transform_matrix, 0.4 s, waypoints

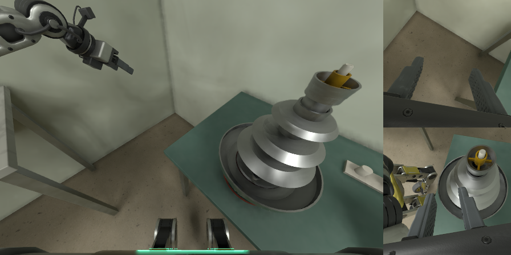R 214 -287 466, 20 59 -79, 95 -32 0, 31. L 590 255 282, 59 -27 -76, -42 -91 0, 64. Base. Head 0 49. Camera 118 0 490, 66 0 -75, 0 -100 0
right matrix: 0.246 0.949 0.197 0.214 0.747 -0.315 0.586 -0.287 0.618 0.003 -0.786 0.466; gripper: 0.031
left matrix: 0.692 -0.420 0.587 0.590 -0.323 -0.907 -0.269 0.255 0.646 -0.004 -0.764 0.282; gripper: 0.064
base: 0.000 0.000 0.000
head: 0.001 0.848

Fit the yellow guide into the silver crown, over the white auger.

right matrix: 0.247 0.950 0.189 0.207 0.749 -0.311 0.585 -0.289 0.615 -0.003 -0.789 0.468
left matrix: 0.692 -0.420 0.587 0.590 -0.323 -0.908 -0.268 0.255 0.645 -0.004 -0.764 0.282
head: -0.005 0.847
